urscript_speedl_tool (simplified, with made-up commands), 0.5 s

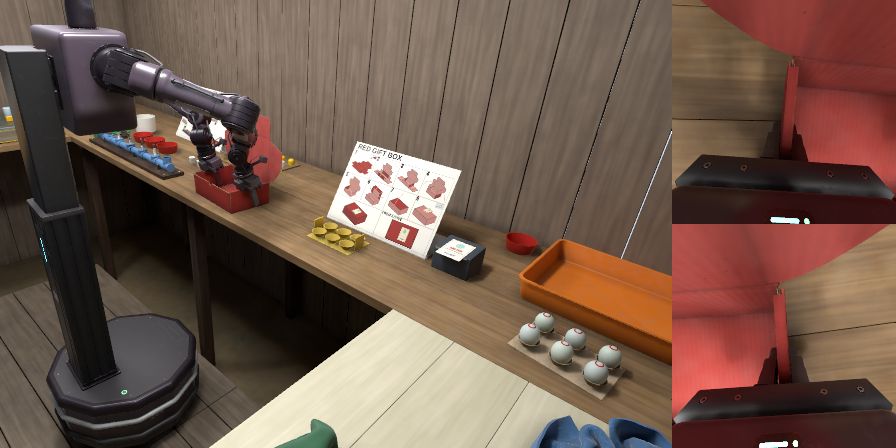R -274 677 1542, 20 96 21, 72 0 -70, 14. L -451 671 1715, 21 96 21, 71 0 -71, 9. Base. Camera 698, 3 44 90, 100 -6 0

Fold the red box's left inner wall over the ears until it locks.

right: speedl(in_tool([-0.001, 0.000, -0.001, 0.00, 0.00, 0.00]), a=5)
right: rq_move(223)
left: speedl(in_tool([-0.016, 0.001, 0.039, 0.00, 0.00, 0.00]), a=5)
left: rq_move(237)
set_base([0.000, 0.000, 0.000])
